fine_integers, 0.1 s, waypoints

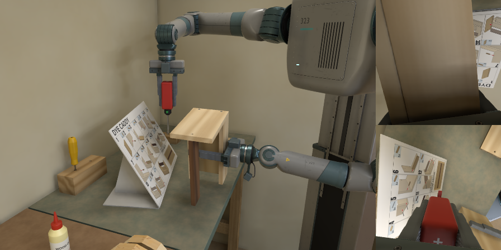R 433 -424 288, 0 0 -100, -85 53 0, 42. L 399 -250 158, 67 -74 1, 73 67 -14, 75. Base. Camera 863 587 538, -44 -85 -30, -89 46 0
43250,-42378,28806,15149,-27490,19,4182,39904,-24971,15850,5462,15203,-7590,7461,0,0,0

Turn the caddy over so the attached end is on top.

43215,-42356,28821,15298,-27431,34,3143,39930,-24947,13463,6476,14746,-6513,3464,45,-3,-1
